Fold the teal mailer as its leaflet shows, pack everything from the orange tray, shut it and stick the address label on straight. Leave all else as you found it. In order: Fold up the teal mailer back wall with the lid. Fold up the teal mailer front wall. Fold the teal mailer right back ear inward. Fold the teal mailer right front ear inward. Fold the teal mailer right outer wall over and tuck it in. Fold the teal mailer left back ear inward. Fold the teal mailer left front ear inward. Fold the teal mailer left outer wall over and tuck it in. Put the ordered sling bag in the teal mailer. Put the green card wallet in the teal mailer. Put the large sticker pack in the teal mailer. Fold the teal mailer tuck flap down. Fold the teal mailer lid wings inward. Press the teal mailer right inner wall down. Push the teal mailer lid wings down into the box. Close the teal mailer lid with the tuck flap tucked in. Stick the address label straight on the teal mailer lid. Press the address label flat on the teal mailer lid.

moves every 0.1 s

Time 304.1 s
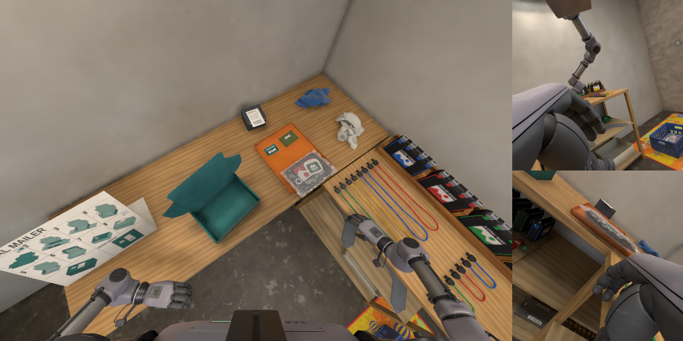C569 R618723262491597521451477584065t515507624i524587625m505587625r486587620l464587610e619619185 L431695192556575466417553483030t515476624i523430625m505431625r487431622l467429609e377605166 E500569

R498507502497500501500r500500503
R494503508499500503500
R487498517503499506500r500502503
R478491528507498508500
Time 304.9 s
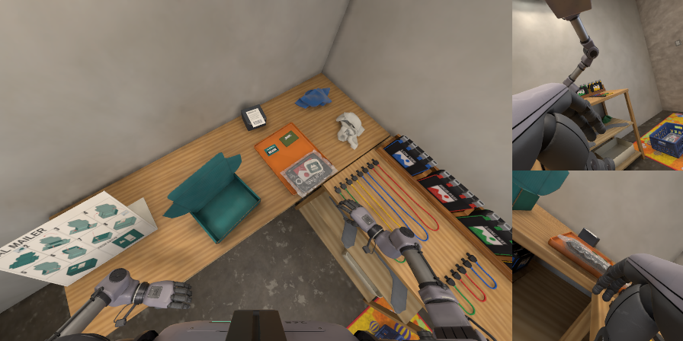C569 R605715279475589538454455576065t515507624i524587625m505587625r486587623l464587610e615626191 L431695192556575466417553483030t515476624i523430625m505431625r487431622l467429609e377605166 E500569

R473480538514497510500
R473480537513498510500
R473481536513498509500
R473482536513498509500
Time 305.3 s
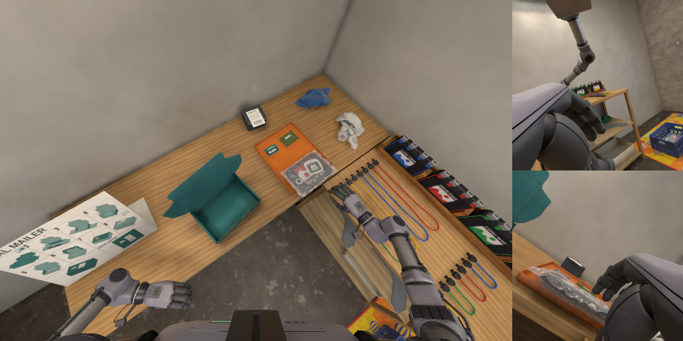C569 R591705298460573555460432561065t515507624i524587625m505587625r486587622l464587610e609634200 L431695192556576466417553483030t515476624i523430625m505431625r487431622l467429609e377605166 E500569

R476484532512499508500
R481487526510499507500
R488492516507499505500
R494496508
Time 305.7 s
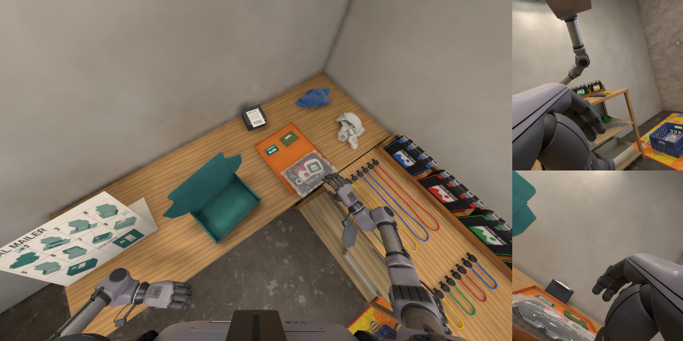C568 R582698310452559564467420549065t515507624i524587625m505587625r486587622l464587610e602639208 L431695192556576466417553483030t515476624i523430625m505431625r487431622l467429609e377605166 E500569

hold
hold
hold
R499512502
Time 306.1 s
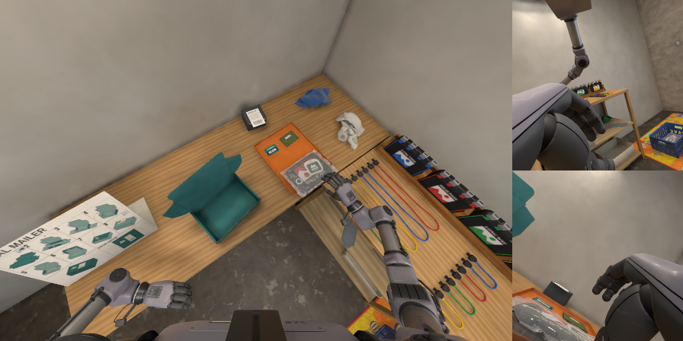C569 R582698310452559565467419549065t515507624i524587625m505587625r486587622l464587610e602639209 L431695192556576466417553483030t515476624i523430625m505431625r487431622l467429609e377605166 E500569

R497524504
R494531507
R492534509
R488525515
